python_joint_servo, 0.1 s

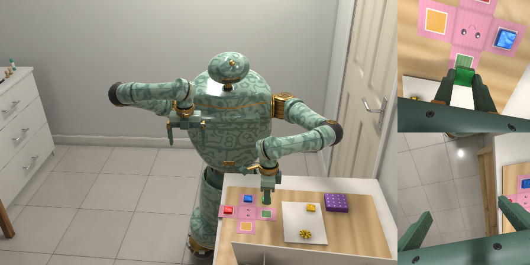R joints 147 37 -93 108 -97 123 -150, 453 -143 236, 0 0 -100, 0 100 0, 110. L joints 116 31 -86 90 -126 121 -76, 588 147 87, 0 0 -100, -100 6 0, 29. Torso joints 143. Base. Camera 1632 53 1005, -85 -11 -52, -9 99 -5
right.servo_j([2.572, 0.644, -1.625, 1.884, -1.699, 2.151, -2.612])
right.gripper.move(0.110)
left.servo_j([2.021, 0.542, -1.493, 1.569, -2.198, 2.113, -1.318])
left.gripper.move(0.029)
torso.move(0.143)
base.move(0.000, 0.000, 0.000)

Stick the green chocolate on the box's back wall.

left.servo_j([1.965, 0.547, -1.492, 1.583, -2.221, 2.071, -1.291])
left.gripper.move(0.019)
